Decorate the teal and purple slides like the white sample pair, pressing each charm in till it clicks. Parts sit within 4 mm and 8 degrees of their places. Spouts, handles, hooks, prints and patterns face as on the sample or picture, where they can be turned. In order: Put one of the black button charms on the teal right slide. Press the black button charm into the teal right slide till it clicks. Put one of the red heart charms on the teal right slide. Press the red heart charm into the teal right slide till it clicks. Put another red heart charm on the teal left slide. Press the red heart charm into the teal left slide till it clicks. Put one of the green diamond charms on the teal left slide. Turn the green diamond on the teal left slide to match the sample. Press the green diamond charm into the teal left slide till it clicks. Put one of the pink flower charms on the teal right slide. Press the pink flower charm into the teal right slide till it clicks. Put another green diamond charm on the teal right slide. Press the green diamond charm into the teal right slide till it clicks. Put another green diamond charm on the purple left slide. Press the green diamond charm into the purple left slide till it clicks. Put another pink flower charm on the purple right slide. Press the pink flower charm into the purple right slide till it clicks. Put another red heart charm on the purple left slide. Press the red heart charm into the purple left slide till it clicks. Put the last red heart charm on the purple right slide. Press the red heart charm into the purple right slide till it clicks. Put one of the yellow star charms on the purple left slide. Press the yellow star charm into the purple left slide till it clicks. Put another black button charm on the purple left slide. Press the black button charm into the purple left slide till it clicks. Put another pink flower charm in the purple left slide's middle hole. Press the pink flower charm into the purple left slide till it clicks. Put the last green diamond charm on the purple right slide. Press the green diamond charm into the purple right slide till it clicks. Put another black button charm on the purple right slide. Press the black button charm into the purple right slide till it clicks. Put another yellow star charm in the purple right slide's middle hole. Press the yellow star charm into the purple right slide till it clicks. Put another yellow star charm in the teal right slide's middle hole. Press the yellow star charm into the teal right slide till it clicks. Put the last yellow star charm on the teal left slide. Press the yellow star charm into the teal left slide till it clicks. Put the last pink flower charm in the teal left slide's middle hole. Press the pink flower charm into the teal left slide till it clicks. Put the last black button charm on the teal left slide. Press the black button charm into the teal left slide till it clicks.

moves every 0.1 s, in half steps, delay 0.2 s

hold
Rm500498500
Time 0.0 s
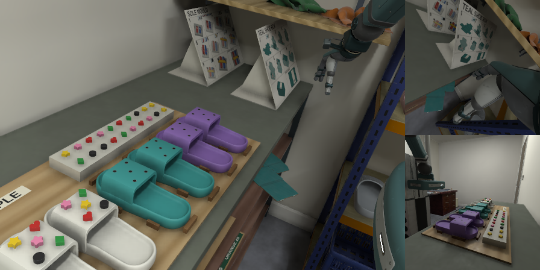C530 R610585500499600500504500600096t515488623i521606624m504606625e610479401

Ri498500500m500481499
Ri496500500m500456485
Ri495500500m501444462
Rm502458456
Ri498500500m502481468
hold
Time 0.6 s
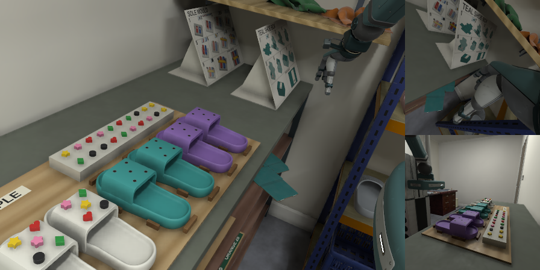C530 R610585500499600500504500600074t515488623i517605624m505548592e610479401

Rm501498493
Rm500500495
B500500502
B500500509
B500500518
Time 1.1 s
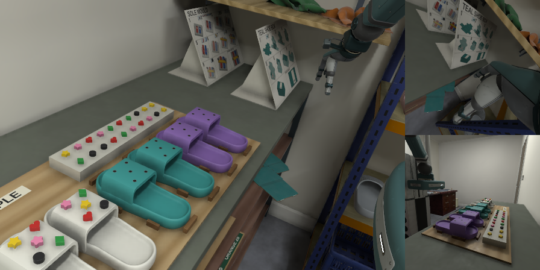C530 R609585500499600500504500600072t515488623i516605624m506544575e610479401

B500500528
R497500499 B500500536
B500500545
B500500553
B500500560
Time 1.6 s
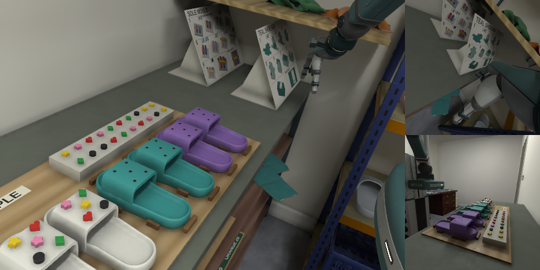C530 R592585498499600500493500600072t515488623i516605624m506544574e603479399

B500500566
R498500501 B500500571
R497500499 B500500577
B500500580
B500500583
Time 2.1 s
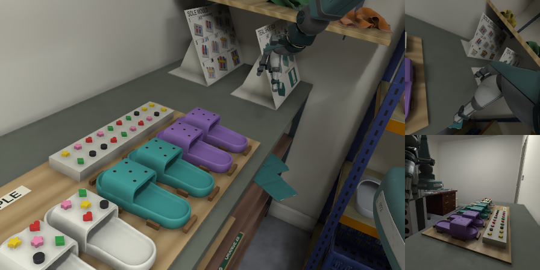C530 R554585486499600500469500595072t515488623i516605624m506544574e589479393

B500500585
B500500587
B500500586
B500500585
B500500582
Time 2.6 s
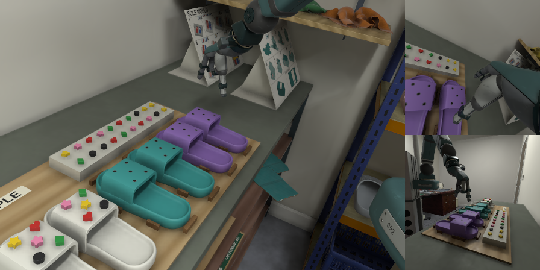C530 R512585458499600499442500581072t515488623i516605624m506544574e574479380

B500500580
B500500575
B500500570
B500500564
B500500558
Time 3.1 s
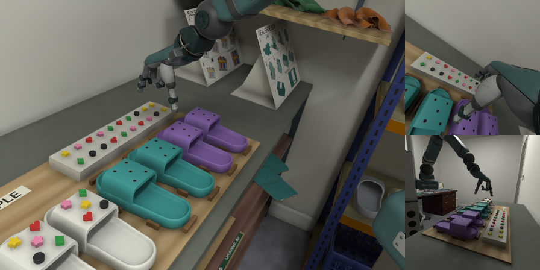C530 R484585423500600499422500562072t515488623i516605624m506544574e564479365

R500500500 B500500550
B500500541
R501500502 B500500533
B500500525
B500500516
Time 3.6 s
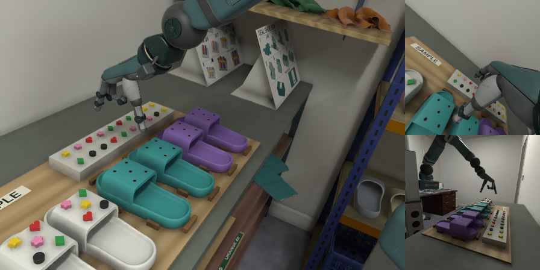C530 R471585398500600499412500548072t515488623i516605624m506544574e561479355

R501498502 B501500507
B509500503
B524500506
R496502495 B540500510
B549501513
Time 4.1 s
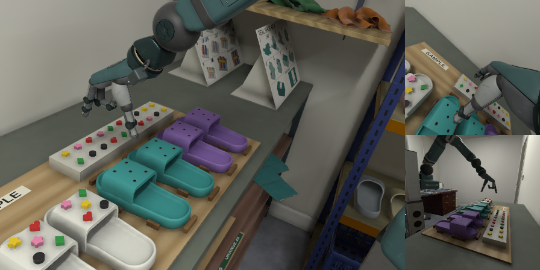C530 R467584391499600499411500545072t515488623i516605624m506544574e557479350

B548501513
B538500511
B523500505
hold
hold
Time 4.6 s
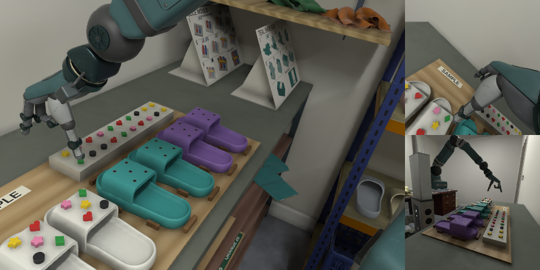C530 R448585370500600500409500541072t515488623i516605624m506544574e541479334

hold
hold
hold
hold
hold
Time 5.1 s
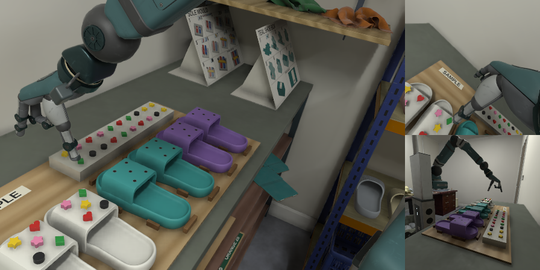C530 R449585370500600499409500541072t515488623i516605624m506544574e541479333

R511502526500506500500t500511501i499489501
R525504552500512500500
R540512577501516502500t500513501i500487500
R548518590501520502500t500510497i500487490
R554528594501520502500t500512490i500486485
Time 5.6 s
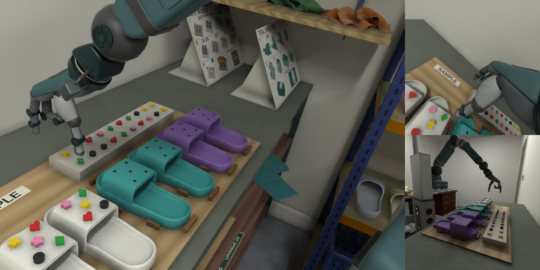C530 R453586379499600499412500547055t515499624i515593625m506544574e543480337

R555536592501520502500t501513483i501489484
R555540581500518500500t500509486i501491491
R550540570500516500500t501511491i502490497
R538532553501512502500t500511496i501490499
R529526536501508502500t501510498i501495499
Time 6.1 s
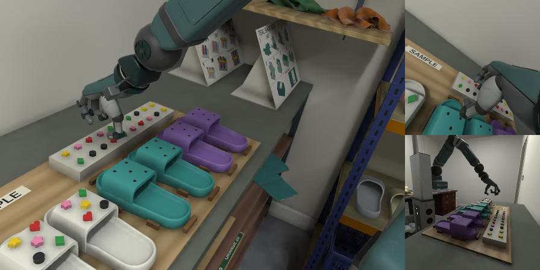C530 R466595400498600499421499561027t516516608i516574608m506544574e544483347

R515514520t500502499i500497500
R506504508t500499500
R502500504500500500500t500499500
Rt500503500
R502500499t500501499i500498499
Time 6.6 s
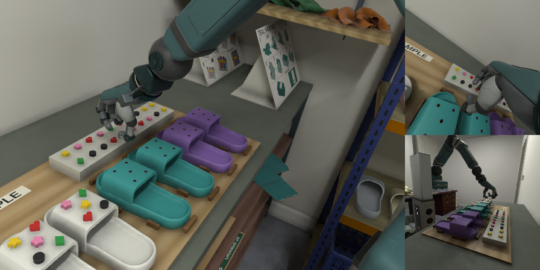C530 R470598405497600500424498565017t517523606i517567608m506544574e545485350

Rt501504499i501495498m500500497
Rt500501500i500498499m500500499
Rt501504499i501497499m500500499
Rt500500501i499503501m500500502
hold
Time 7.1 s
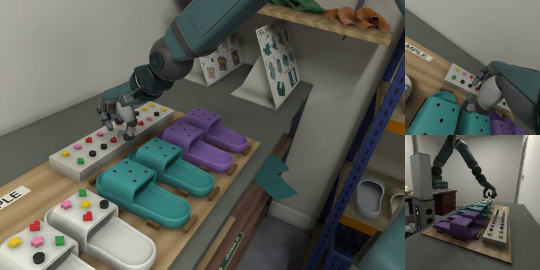C530 R470598405497600500424498565012t517527606i518564607m506544573e545485350

Ri499503501
hold
R496500502
R480510515
R462522527498502501500
R449542538
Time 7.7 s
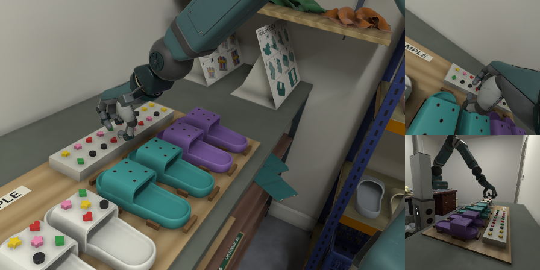C530 R469598406497600500424498565014t517527607i517567608m506544574e544486351

R444558542499502503500
R454570535
R467570525499502503500
R481558512499504503500
R493542505
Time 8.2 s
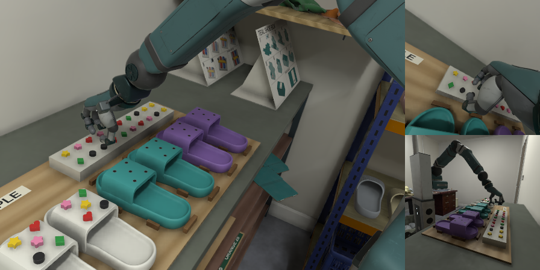C530 R457612415497600498425499566014t517527607i517567608m506544574e534504358

R498522501
R500508500
hold
hold
hold
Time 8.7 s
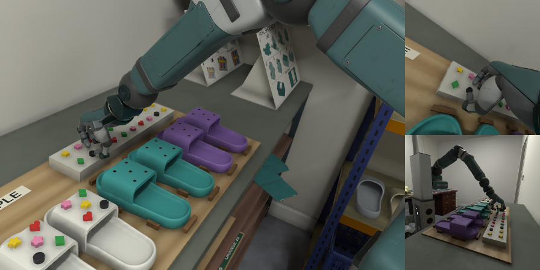C530 R455620416496600498426498567014t517527607i517567608m506544574e532508360

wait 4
R501506502
R501510502
R501512502
R500512500
R500512500
R500510500
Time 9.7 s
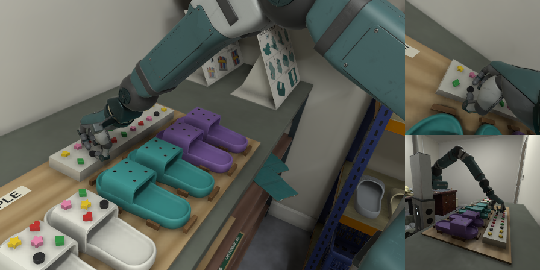C530 R456622416496600498426498567014t517527607i517567608m506544574e532510360

hold
hold
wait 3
Rt501505500i501495500
hold
R498506501
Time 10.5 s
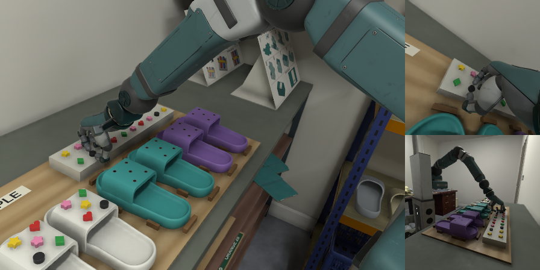C530 R456622416496600498426498567013t517527606i517567608m506544574e532510360

Ri500495500
R497506499i500495500
Rt500498500i500495500
Rt500497500i501495500
Rt500501500i500499500
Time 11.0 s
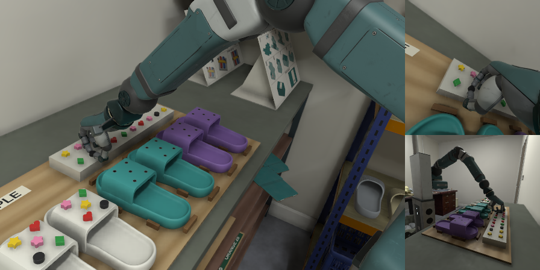C530 R455622416496600498426498567006t517530606i518560608m506544574e532511360

Rt500504500i500498499m500500498
Rt500504499m500500497
Rt501504499i501497498m500500497
R500506500i501496499m500500497
R500504500m500500497
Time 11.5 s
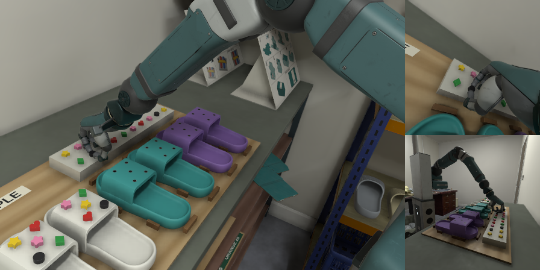C530 R455623416496600498426498567004t517532606i518559607m506544572e532511360

R500502500
R500500500m500500497
hold
Rm500500497
hold
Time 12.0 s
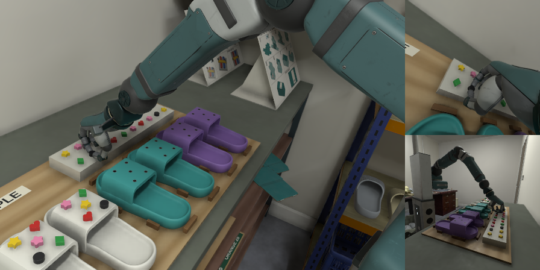C530 R455622416496600498426498567004t518533606i519559608m506544568e532510360

hold
Rm500501498
R499498498
R499490498
R503474501
R512456502
R532444504500502500500
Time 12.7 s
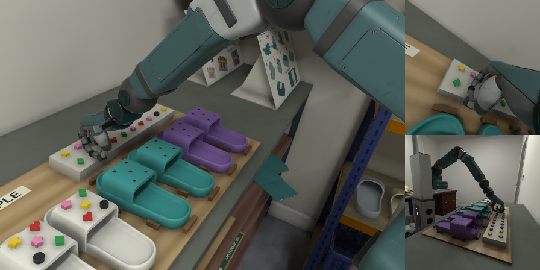C530 R455621416496600498426498567004t518533606i519559608m506545564e532509360

R561442506500506500500
R587450510500510500500
R601464513499512498500
R611480515499514498500
R613490514501514497500
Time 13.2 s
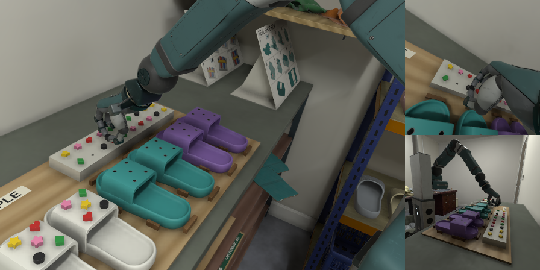C530 R469608417495600499429497571004t518533606i519559608m506545564e543493358

R610498513501514497500
R600504514499514498500
R582506513499512498500
R563506510501508497500
R542506506501506497500
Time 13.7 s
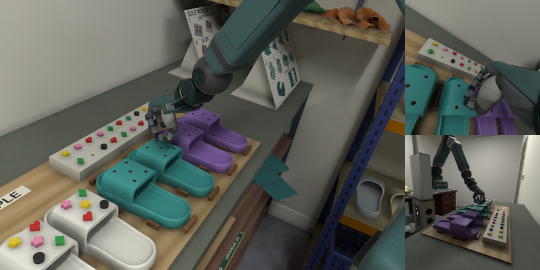C530 R496606420496600500439498579004t518533606i519559608m506545564e554485359

hold
R506500504
hold
hold
R498500501500500500500
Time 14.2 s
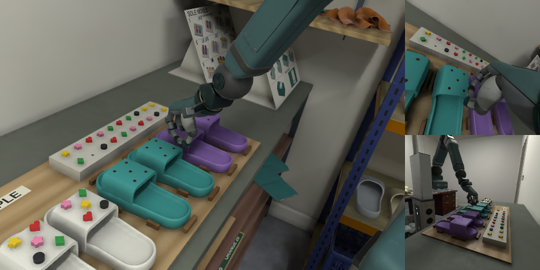C530 R504607422497600500442498581004t518533606i519559608m506545564e556484359

hold
hold
hold
Rt499501499
hold
hold
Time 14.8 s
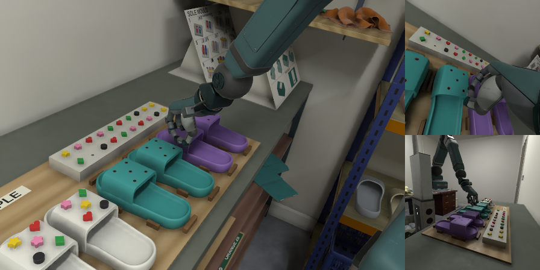C530 R503607422497600500442498581004t518533606i519559608m506545564e556484359

R496508495
R494516492
R496520495501500502500
R499516498
R500514500
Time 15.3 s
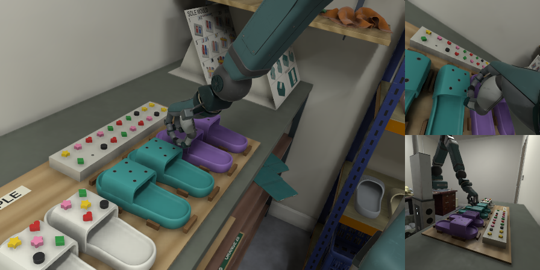C530 R503609421497600500441498581004t517533606i519559608m506545564e555485360

R500512500
R500508500
hold
hold
hold
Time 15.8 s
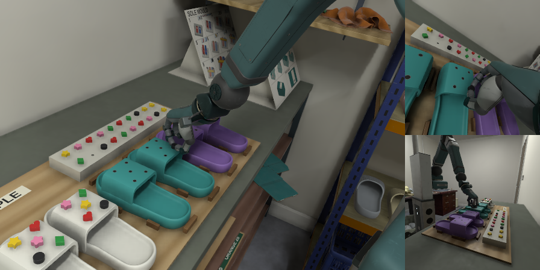C530 R502612421496600501442497581004t517533606i519559608m506545564e554487361

hold
Ri500498499
Rt499500500i500499500
Rt500498500i500502500
Rt500495502i500504500
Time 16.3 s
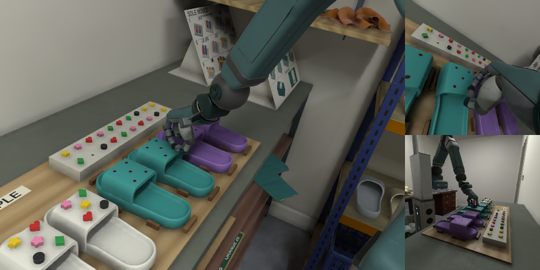C530 R503612421496600501442497581005t517533606i518559608m506545564e554487361

Rt500492501i499508499m500499502
Rt500494501i499507499m500499505
Rt500498499i499504500m500500506
Rt500501499m500500506
R500492500497500497500m500500505
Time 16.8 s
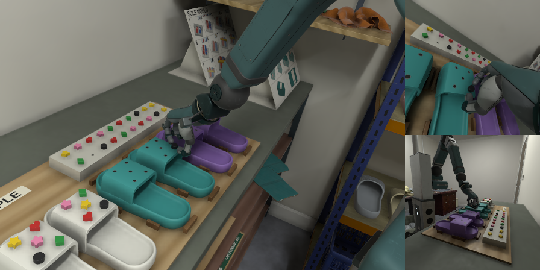C530 R503612421496600501442497581016t517525607i518567608m506544568e554487361

R500480500494500496500
R505476491491500495500m500500502
R513486475491500493500
R516496471491500495500m500500501
R510500483
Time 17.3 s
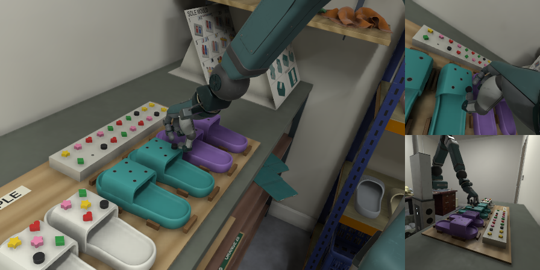C530 R504609418500600495442504581014t517527606i517568608m506544574e555484359

R502500495
hold
hold
hold
R500506500499500498500
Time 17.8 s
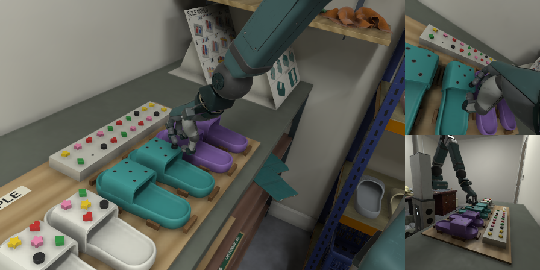C530 R505609416501600493442506581014t517527606i517568608m506544574e556483358

R500514500
R500520500497500497500
R502520499494500496500
R501520497
R503518497496500495500
Ri499502503
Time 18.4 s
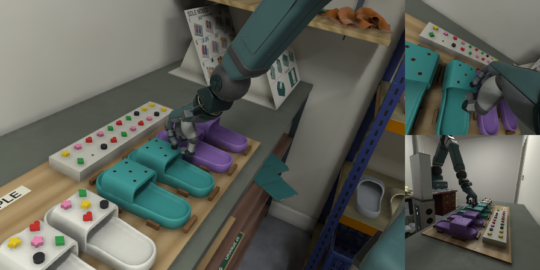C530 R505611417502600492442508581013t517527606i518566606m506544574e555485360

hold
Ri499503504
Ri499503505
Ri499504505
hold
R505514496i499504505
R505500496i498505506
R501486497497500497500
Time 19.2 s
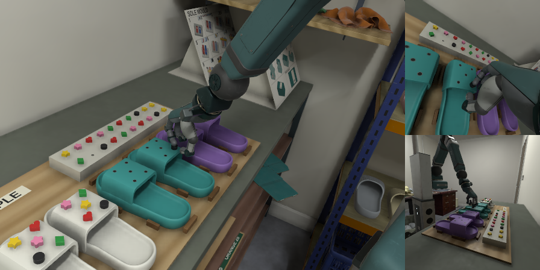C530 R505611417503600491442509581013t517527606i518566606m506544574e555485359

R480482509497504503500
R455484522499508507500
R432490529498508510500i501498497
R417496534498508512500i501497496
R411502536499508513500
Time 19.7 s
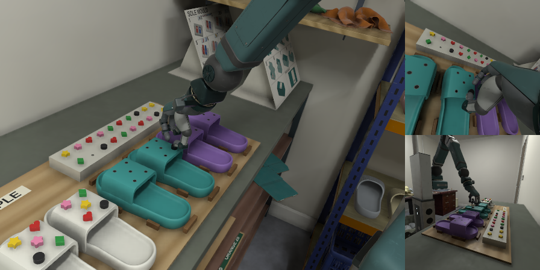C530 R497607420499599489445508583015t517527606i516570611m506544574e553486359

R409508537499508513500
R409516537500508515500
R413524536500510515500
R424536531500510515500
R440544524500510515500
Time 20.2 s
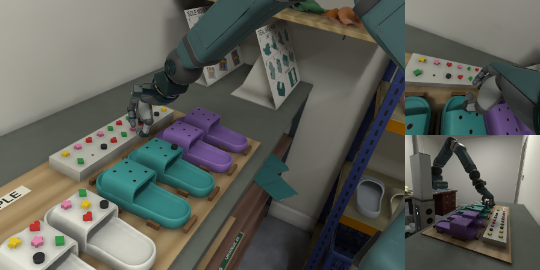C530 R473610429486598488451503587014t517526606i517567608m506544574e543499364

R463544514501512517500
R483536507501514517500
R496520502
R500508500500504504500
hold
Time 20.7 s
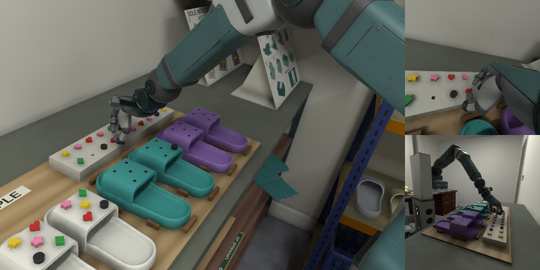C530 R464619433473596490459498591014t517526606i517567608m506544574e538510367

hold
hold
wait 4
R498516501t500504500i500495500
R499528503
R499524503i501495500
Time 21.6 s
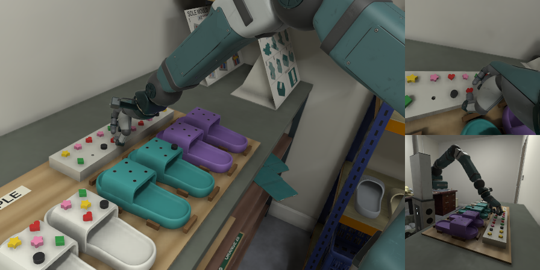C530 R464620433473596490460498592013t517527606i517567608m506544574e538511367

Rt500502500i501494500
R500504500i501495500
R499502503t500499501i501495500
Ri500499499
R500502500t500502499i500498498m500500498
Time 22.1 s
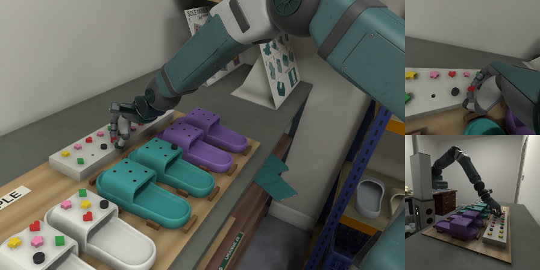C530 R464622433473596490460498592007t518529606i519559608m506544574e537513368

Rt500503499i500498498m500500497
Rt500504499i501497499m500500497
Rm500500497
Ri501496499m500500497
R500494500i500496499m500500497
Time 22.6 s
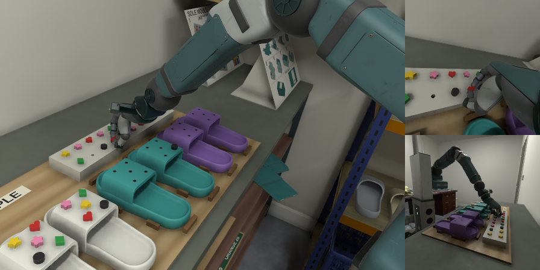C530 R464622433473596490460498592004t518532606i519558608m506544571e537513368

R500482500m500500497
R504466498502498499500t499500500i500497499
R512454493501498497500
R533444481501498497500
R554442470500498496500t500501499i500497498m500500501
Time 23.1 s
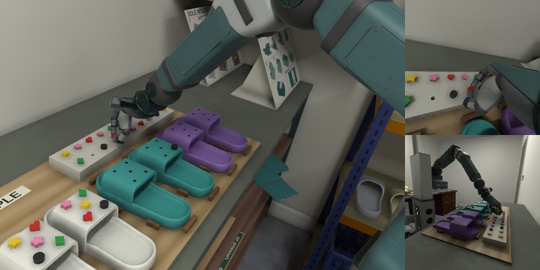C530 R465616433473596490459498591005t518532606i518558608m506544567e539508366

R571454458500500496500
R580470454
R586486452501502497500
R586494452500502496500i501496498m500500499
R580500454500500496500t500502499
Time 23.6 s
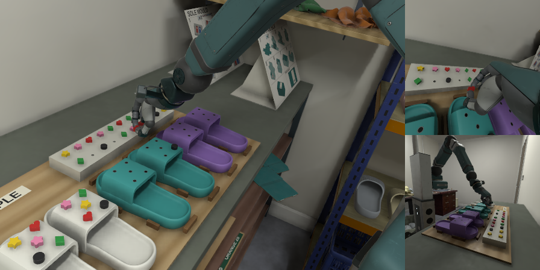C530 R483606423476597492459497591004t518532606i518558608m506544568e549490360

R571504458500500496500m500500498
R556508469500500496500
R539506479m500501498
R519504489t500500499i500497498m500500499
R507502497m500500501
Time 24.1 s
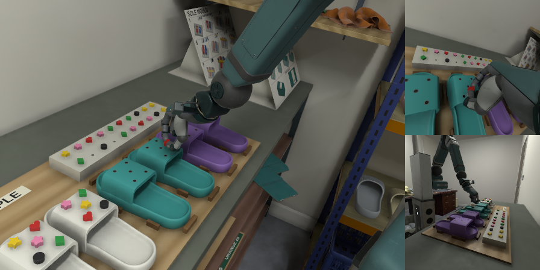C530 R499607413479597493460498592004t518532606i519558608m507544566e555482356

hold
Rm500500502
hold
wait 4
R488508497
R476516495499500503500
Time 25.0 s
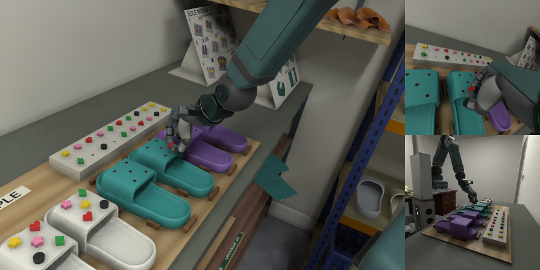C530 R500607413479598493460498592004t518532606i518558608m507544567e555482356

R481518495499500503500
R492516497
R499514498
R500512500
R500508500
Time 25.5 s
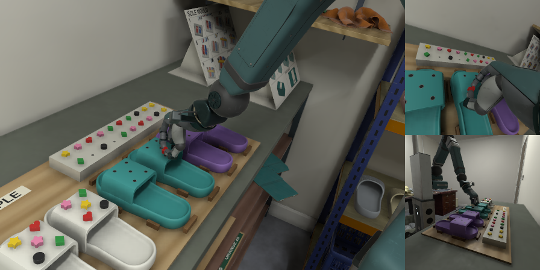C530 R497611412478597492460498591004t518532606i518558608m507544567e552485358

hold
hold
hold
hold
Rt500500501i500498499
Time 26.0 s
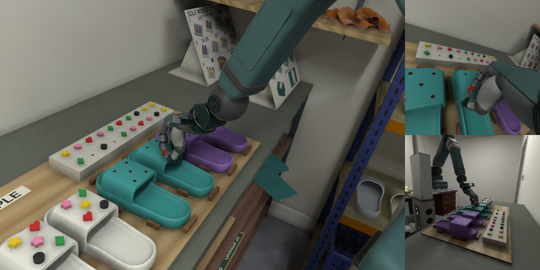C530 R497612412478597492460498591004t518532606i518558608m507544567e552486359

Rt500500501i500499500
Rt500498500i500502500
Rt500496500i500504500
Rt499493499i499509499m500500502
Rt499495500m500499504
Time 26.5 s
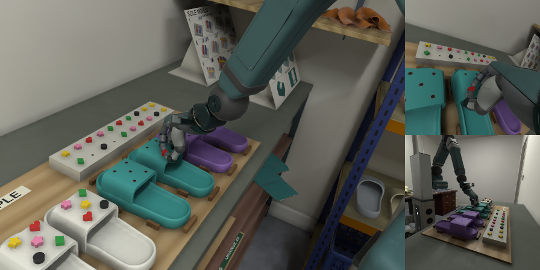C530 R497612412478597492460498591007t518530606i518560608m507544567e552486358

Rt500499500i499505500m500499505
Rm500500504
R500492500497500499500m500500503
R500480500494502496500t500501500
R504476489491500495500
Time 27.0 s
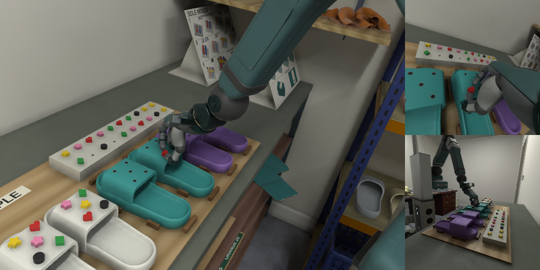C530 R497612412478597491460499592014t518526606i517567608m507543573e552485358

R513486470491500493500
R515496465493498494500
hold
hold
hold
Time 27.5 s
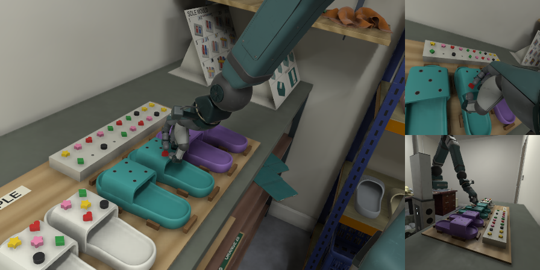C530 R500609407482597486460506591014t517527606i517567608m507543574e554481355

hold
hold
R499506498
R499516498497500499500
R499524498494500496500
R500528500492500492500
